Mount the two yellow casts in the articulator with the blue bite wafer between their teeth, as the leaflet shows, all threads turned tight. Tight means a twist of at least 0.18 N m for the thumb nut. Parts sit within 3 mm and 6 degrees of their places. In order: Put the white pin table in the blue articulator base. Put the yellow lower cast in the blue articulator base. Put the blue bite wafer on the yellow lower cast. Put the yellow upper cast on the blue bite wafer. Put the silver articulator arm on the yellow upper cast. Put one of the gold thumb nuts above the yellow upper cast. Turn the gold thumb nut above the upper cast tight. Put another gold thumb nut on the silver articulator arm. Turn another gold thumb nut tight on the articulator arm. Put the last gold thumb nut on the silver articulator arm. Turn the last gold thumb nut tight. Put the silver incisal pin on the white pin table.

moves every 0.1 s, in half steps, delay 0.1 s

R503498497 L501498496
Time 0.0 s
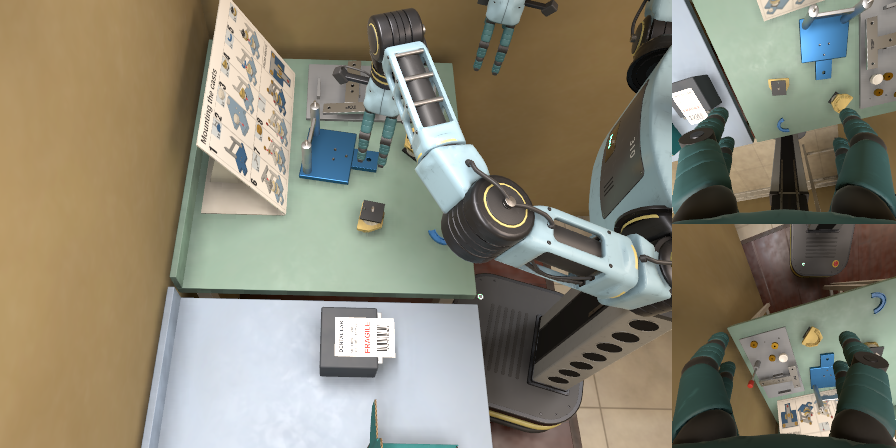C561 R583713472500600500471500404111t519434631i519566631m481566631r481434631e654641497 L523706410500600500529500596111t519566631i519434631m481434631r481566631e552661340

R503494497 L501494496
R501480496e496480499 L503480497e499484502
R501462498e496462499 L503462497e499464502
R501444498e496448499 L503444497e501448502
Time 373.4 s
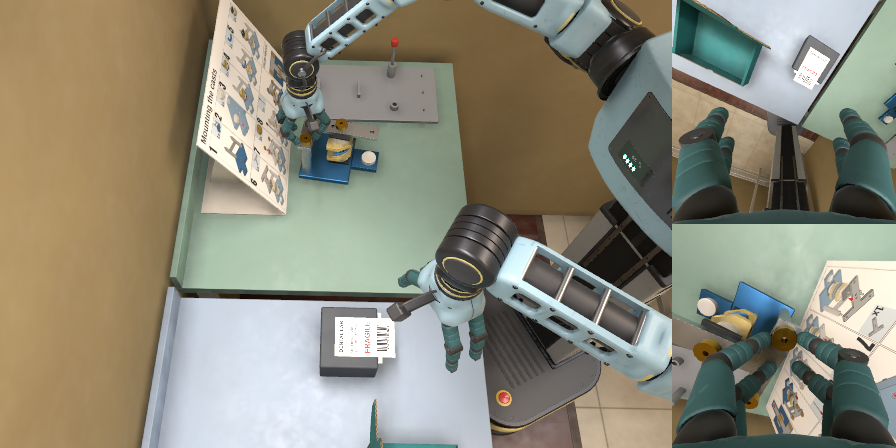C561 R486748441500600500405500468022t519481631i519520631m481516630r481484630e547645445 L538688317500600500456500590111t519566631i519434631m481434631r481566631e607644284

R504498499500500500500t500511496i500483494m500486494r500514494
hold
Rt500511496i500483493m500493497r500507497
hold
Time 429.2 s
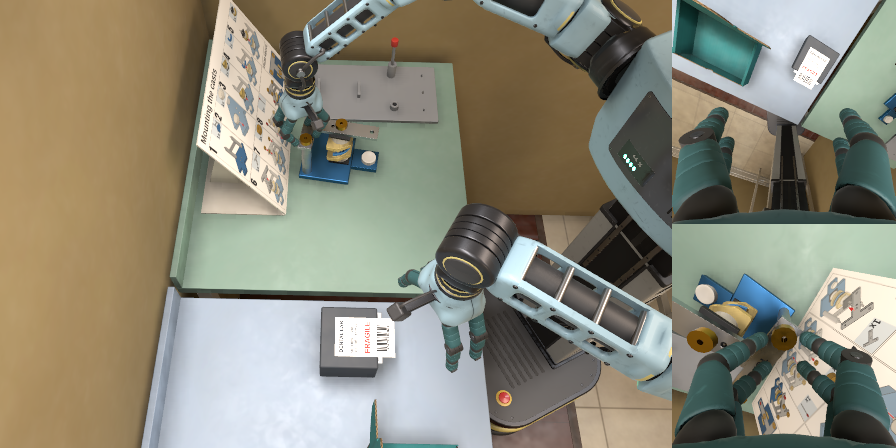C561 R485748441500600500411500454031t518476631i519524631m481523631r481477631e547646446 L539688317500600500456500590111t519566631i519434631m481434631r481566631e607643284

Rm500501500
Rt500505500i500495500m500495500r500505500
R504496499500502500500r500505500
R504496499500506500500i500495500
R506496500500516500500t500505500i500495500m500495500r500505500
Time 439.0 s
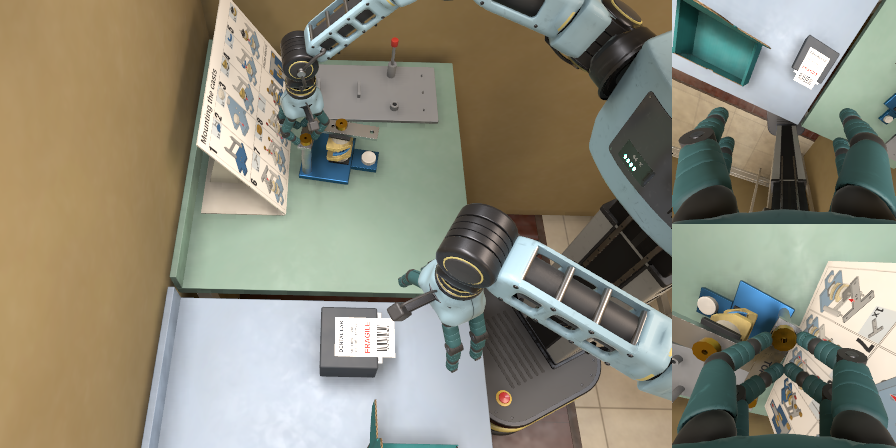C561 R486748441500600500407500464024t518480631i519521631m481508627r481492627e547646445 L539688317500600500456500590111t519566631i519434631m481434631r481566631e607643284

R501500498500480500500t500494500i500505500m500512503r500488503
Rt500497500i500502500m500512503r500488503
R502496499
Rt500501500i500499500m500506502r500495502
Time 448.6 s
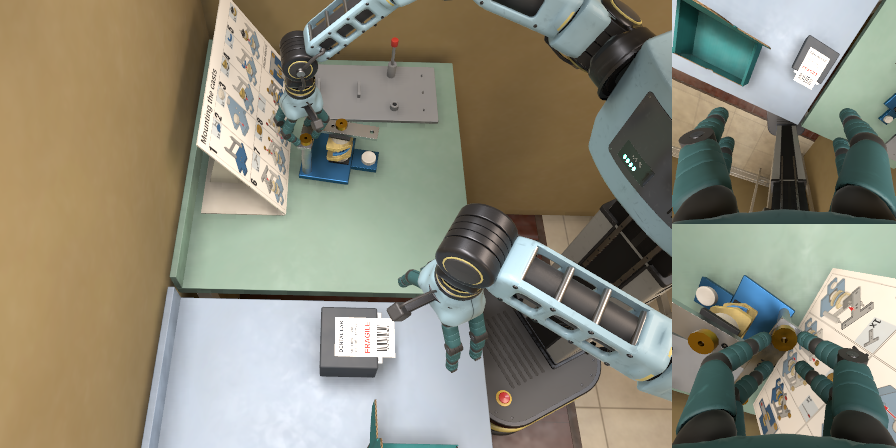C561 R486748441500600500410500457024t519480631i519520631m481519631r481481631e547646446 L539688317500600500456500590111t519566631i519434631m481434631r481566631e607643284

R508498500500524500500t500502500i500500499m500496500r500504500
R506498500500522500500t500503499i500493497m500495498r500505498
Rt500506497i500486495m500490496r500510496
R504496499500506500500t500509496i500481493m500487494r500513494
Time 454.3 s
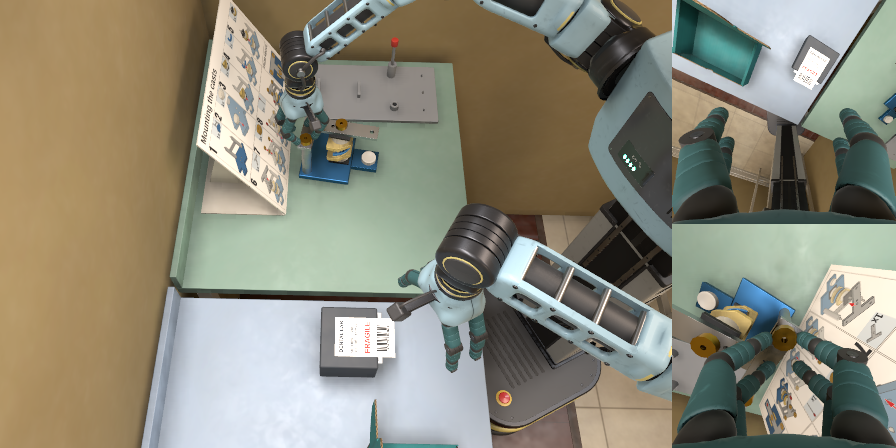C561 R486748441500600500407500463023t519481632i519520631m481517631r481483631e547646446 L539688317500600500456500590111t519566631i519434631m481434631r481566631e607643284

R504498501500504500500t500511496i500484494m500487494r500513494
Rt500510496
Rt500511496i500483494m500491497r500509497
hold
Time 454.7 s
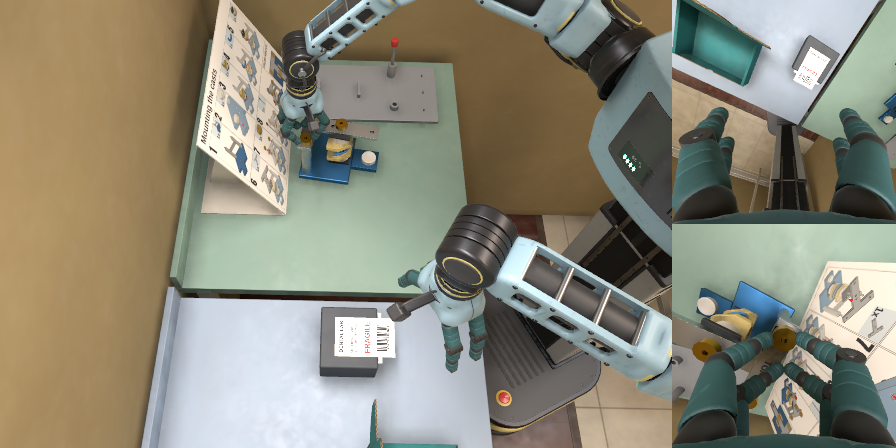C561 R486748441500600500406500467020t519482631i519519631m481507627r481493627e547645446 L538688317500600500456500590111t519566631i519434631m481434631r481566631e607643284

Rm500495498
Rt500508497i500487495m500496498r500504498
R502496499500498500500t500503499i500496499m500499499r500501499
R502496499500494500500t500499500i500501500m500501500r500499500
R502496499500488500500t500497500i500503500m500503500r500497500
R501496498500484500500t500495500i500505500m500505500r500495500
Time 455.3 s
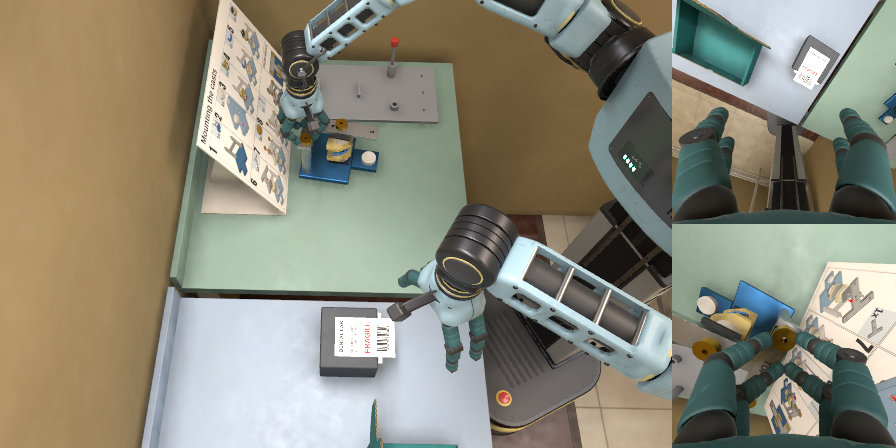C561 R486748441500600500406500465022t519481631i519520631m481507628r481493628e547646446 L539688317500600500456500590111t519566631i519434631m481434631r481566631e607643284

R501498498500482500500t500494500i500506500m500512502r500488502
R501498498500482500500t500497500i500504500m500513503r500487503
Ri500501500m500511503r500489503
Ri500499500m500507502r500493502
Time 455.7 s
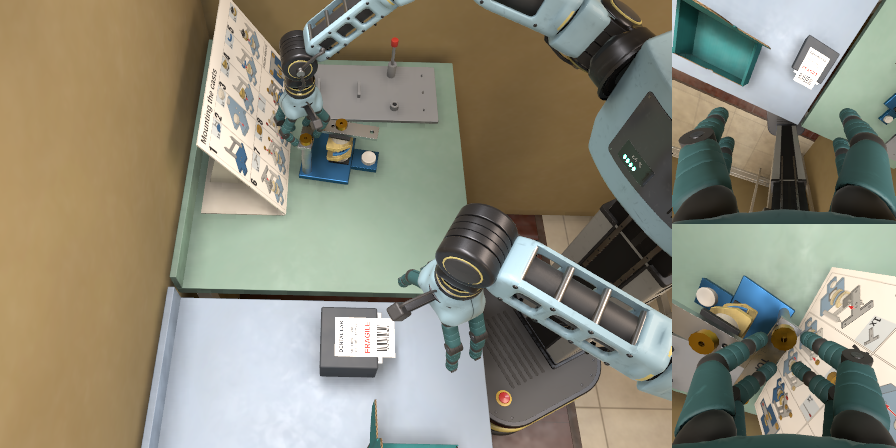C561 R486748441500600500411500455033t519476631i519525631m481519630r481481630e547646446 L538688317500600500456500590111t519566631i519434631m481434631r481566631e607643284

Rm500504501r500496501
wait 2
R504498499500502500500t500509500i500495500m500496500r500505500
R504498499500506500500r500505500
R506498500500516500500t500504500i500495500
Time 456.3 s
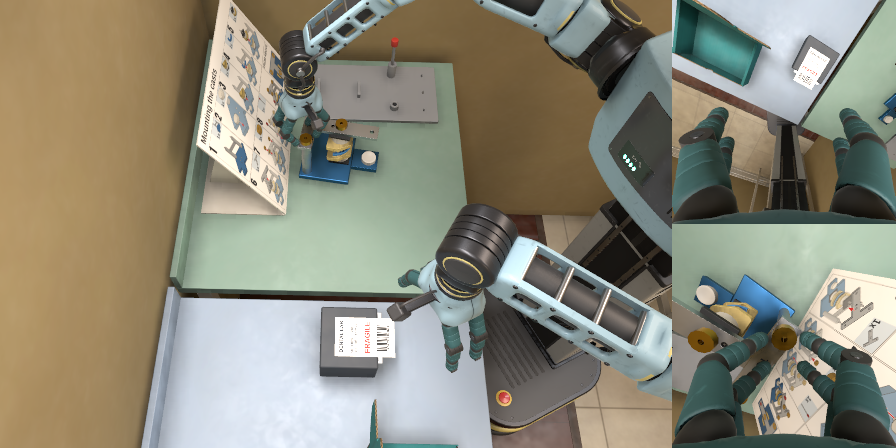C561 R486748441500600500411500455026t519480631i519522631m481522631r481479631e547646446 L539688317500600500456500590111t519566631i519434631m481434631r481566631e607643284

R506498500500524500500t500498500i500495500m500496500r500505500
R506498500502522501500i500500499m500496500r500504500
Rt500501500i500499499m500498500r500501500
Rt500506498i500493497m500495498r500505498
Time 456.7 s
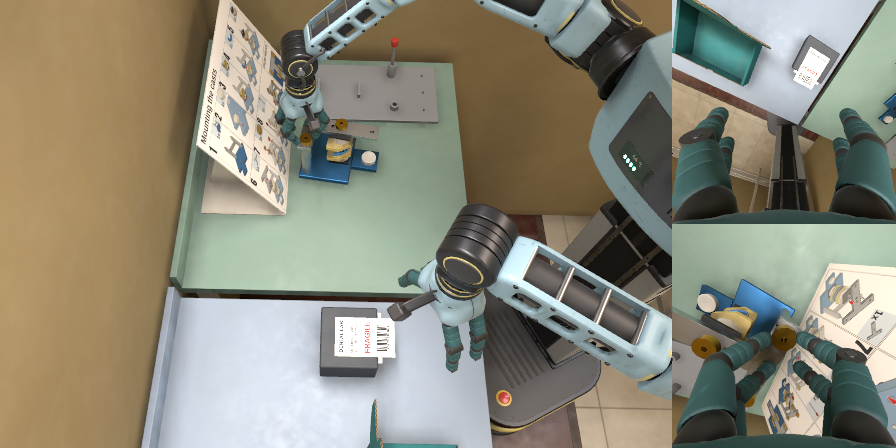C561 R486748441500600500406500466024t519480631i519520631m481517631r481484631e547646445 L538688317500600500456500590111t519566631i519434631m481434631r481566631e607643284

Rt500510497i500486496m500490496r500510496
R504498499t500512496i500482494m500486494r500514494
hold
Ri500483494
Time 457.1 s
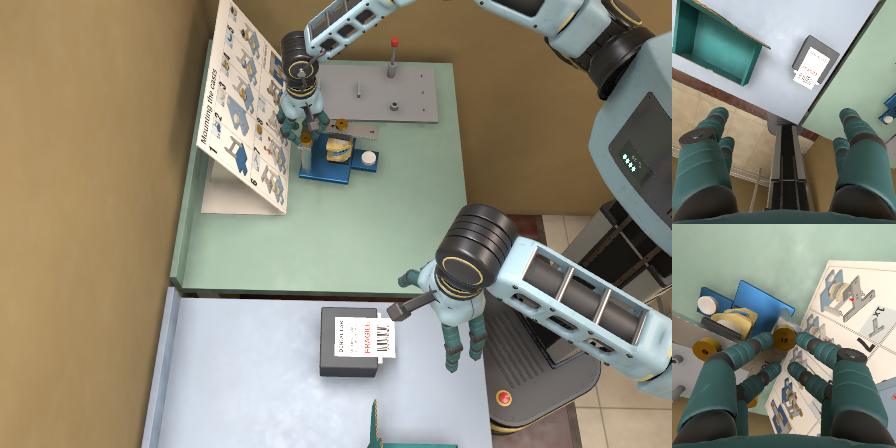C561 R486748441500600500406500467020t519482630i519519631m481509628r481492628e547646445 L539688317500600500456500590111t519566631i519434631m481434631r481566631e607643284

Rm500496499
hold
Rt500508498i500487496m500497499r500503499
Rt500503500i500496499m500499500r500501500
R502496499500496500500t500499500i500501500m500501500r500499500
R502498499500490500500t500497500i500503500m500503500r500497500
R501498498499482502500t500495500i500505500m500505500r500495500
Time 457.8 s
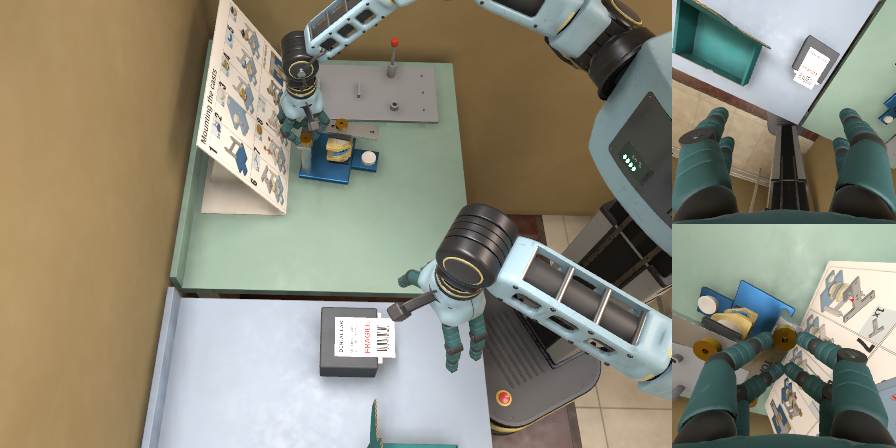C561 R486748441500600500406500465023t519481631i519521631m481508627r481492627e547646445 L539688317500600500456500590111t519566631i519434631m481434631r481566631e607643284

R501498498499480502500t500494500i500505500m500511502r500489502
R501498498500480500500t500497500m500512503r500488503
Ri500501500m500511503r500489503
R502498499500494500500i500499500r500492502
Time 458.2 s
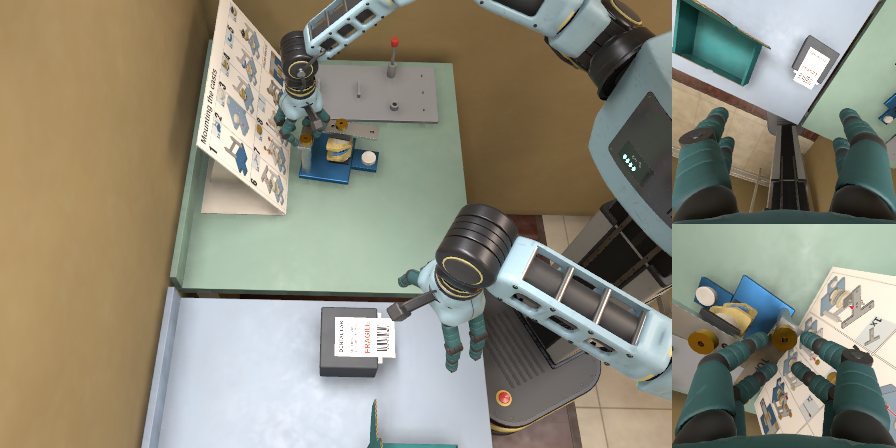C561 R486748441500600500411500455032t519476631i519525631m481517629r481483629e547646446 L539688317500600500456500590111t519566631i519434631m481434631r481566631e607643284

Rm500505501
hold
hold
R504496499500502500500t500505500i500495500m500496500r500504500
R504496499500506500500
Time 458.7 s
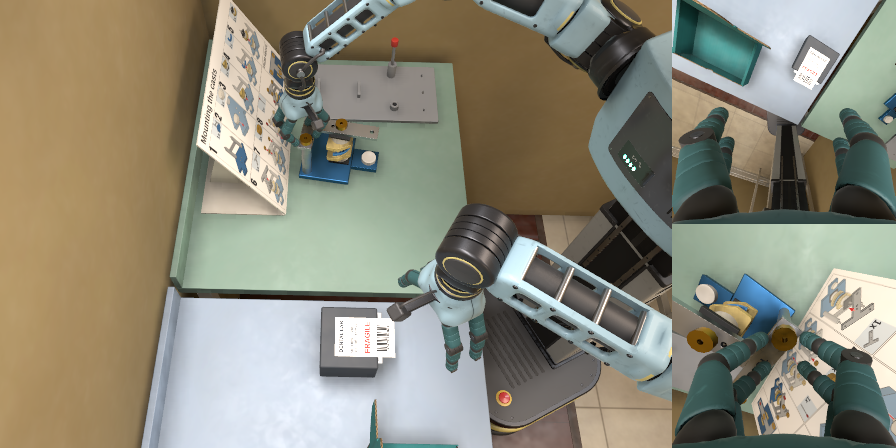C561 R486748441500600500411500454031t519476631i519524631m481523631r481477631e547646446 L539688317500600500456500590111t519566631i519434631m481434631r481566631e607643284

R506496500500516500500t500505500i500495500
R508498500500524500500t500505500i500495500m500496500r500504500
R508498500500522500500t500499500i500501500m500496501r500504501
R506498500500516500500t500499500
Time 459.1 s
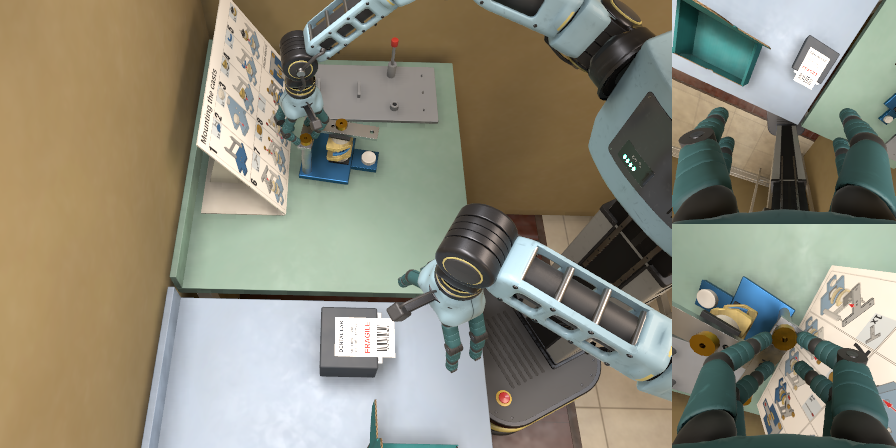C561 R486748441500600500407500463022t519481631i519520631m481518631r481482631e547646446 L539688317500600500456500590111t519566631i519434631m481434631r481566631e607643284

Rt500503499i500495499m500499500r500501500
Rt500508498i500488497m500493497r500507497
Rt500512496i500482494m500487494r500513494
Rt500512496i500482493m500486494r500514494
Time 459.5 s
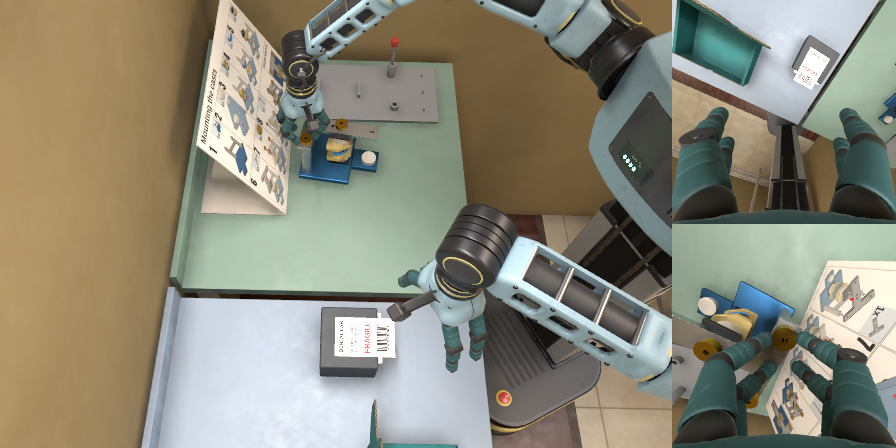C561 R486748441500600500405500468021t519482631i519520631m481516631r481485631e547646445 L539688317500600500456500590111t519566631i519434631m481434631r481566631e607643284

Rt500512496i500482493
Rm500495498r500505498
hold
Rt500509497i500486495m500497498r500503498
R502496499500498500500t500503499i500495498m500499499r500501499
R502496499500494500500t500499500i500501500m500501500r500499500
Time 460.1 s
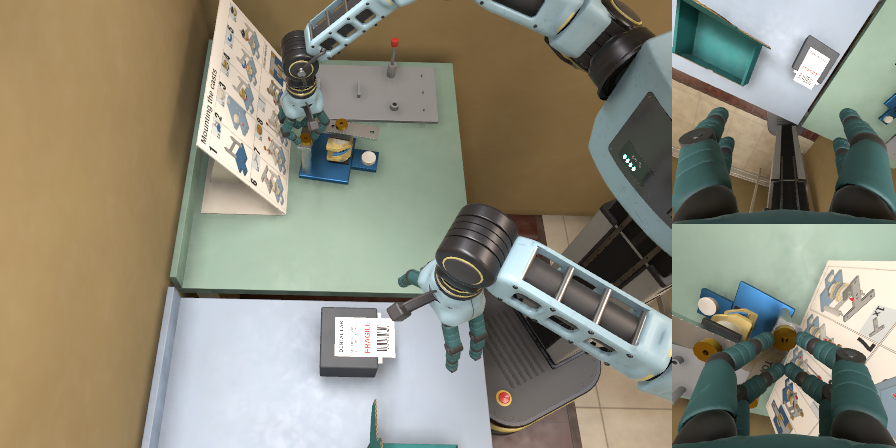C561 R486748441500600500406500467020t519483631i519519631m481507627r481494627e547646445 L539688317500600500456500590111t519566631i519434631m481434631r481566631e607643284

R502496499500488500500t500497500i500503500m500503500r500497500
R501498498499484502500t500495500i500505500m500505501r500495501
R501498498499482502500t500494500i500506500m500511503r500488503
R501498498500482500500t500496500i500503500m500512503r500487503
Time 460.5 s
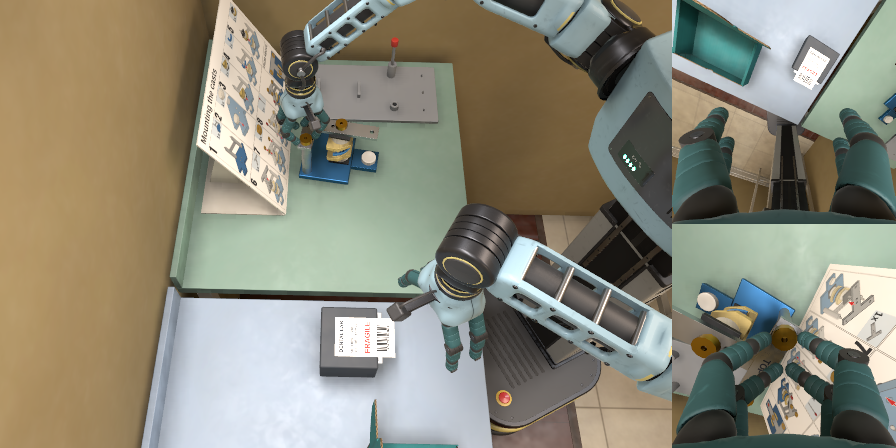C561 R486748441500600500409500460029t519478631i519524631m481511628r481489628e547646446 L539688317500600500456500590111t519566631i519434631m481434631r481566631e607643284

Ri500501500m500511503r500489503
R502498499500494500500i500499500r500493502
Rm500505501r500496501
hold
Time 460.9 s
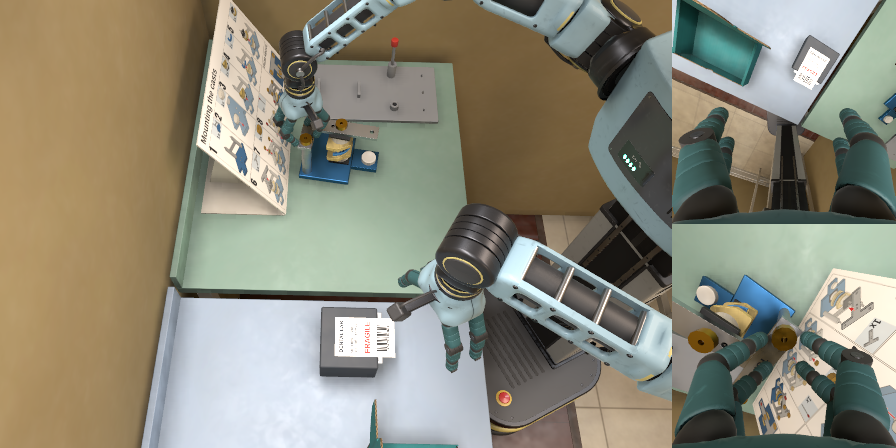C561 R486748441500600500411500455032t519476631i519525631m481521631r481478631e547646446 L538688317500600500456500590111t519566631i519434631m481434631r481566631e607643284

Rr500498500
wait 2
R504498499500502500500t500505500i500494500m500496500r500505500
R506498500500506500500r500505500
R506498500500516500500t500505500m500496500
R508498500502524501500t500505500i500499500m500496500r500505500
